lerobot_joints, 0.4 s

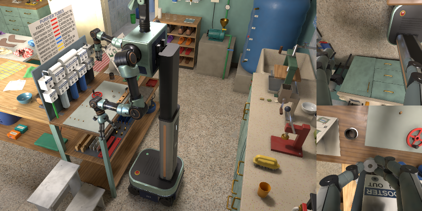R joints 50 9 52 5 -102 -107, 649 -311 256, 0 -1 -100, -20 98 -1, 16, tips 0 -17 145, 12 17 146, -12 15 146. L joints -20 8 109 -1 -111 90, 225 319 74, -36 16 -92, -5 -99 -15, 126, tips 0 75 145, 12 -74 147, -12 -74 147. Torso joints 934. Base. Camera -551 1348 1293, 29 -73 -62, -93 -36 -1
{"right_j1.pos": 49.9, "right_j2.pos": 8.7, "right_j3.pos": 52.2, "right_j4.pos": 5.5, "right_j5.pos": -102.3, "right_j6.pos": -107.3, "right_grip.pos": 13, "right_thumb_x.pos": 0.0, "right_thumb_y.pos": -17.3, "right_thumb_z.pos": 145.1, "right_index_x.pos": 11.5, "right_index_y.pos": 16.9, "right_index_z.pos": 146.4, "right_middle_x.pos": -11.5, "right_middle_y.pos": 15.4, "right_middle_z.pos": 146.2, "left_j1.pos": -19.8, "left_j2.pos": 8.3, "left_j3.pos": 109.5, "left_j4.pos": -1.4, "left_j5.pos": -111.1, "left_j6.pos": 89.8, "left_grip.pos": 100, "left_thumb_x.pos": 0.0, "left_thumb_y.pos": 75.1, "left_thumb_z.pos": 145.5, "left_index_x.pos": 11.5, "left_index_y.pos": -74.1, "left_index_z.pos": 146.5, "left_middle_x.pos": -11.5, "left_middle_y.pos": -74.1, "left_middle_z.pos": 146.5, "t1.pos": 934.1, "forward.pos": 0.0, "left.pos": 0.0, "turn_left.pos": 0.0}

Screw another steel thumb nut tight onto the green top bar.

{"right_j1.pos": 49.6, "right_j2.pos": 8.6, "right_j3.pos": 53.0, "right_j4.pos": 5.5, "right_j5.pos": -102.7, "right_j6.pos": -107.0, "right_grip.pos": 1, "right_thumb_x.pos": 0.0, "right_thumb_y.pos": -8.2, "right_thumb_z.pos": 141.8, "right_index_x.pos": 11.5, "right_index_y.pos": 8.6, "right_index_z.pos": 143.5, "right_middle_x.pos": -11.5, "right_middle_y.pos": 9.1, "right_middle_z.pos": 144.1, "left_j1.pos": -19.9, "left_j2.pos": 8.8, "left_j3.pos": 109.4, "left_j4.pos": -0.7, "left_j5.pos": -110.9, "left_j6.pos": 90.0, "left_grip.pos": 100, "left_thumb_x.pos": 0.0, "left_thumb_y.pos": 75.2, "left_thumb_z.pos": 145.4, "left_index_x.pos": 11.5, "left_index_y.pos": -74.1, "left_index_z.pos": 146.5, "left_middle_x.pos": -11.5, "left_middle_y.pos": -74.1, "left_middle_z.pos": 146.5, "t1.pos": 934.1, "forward.pos": -22.3, "left.pos": -97.8, "turn_left.pos": -6.2}
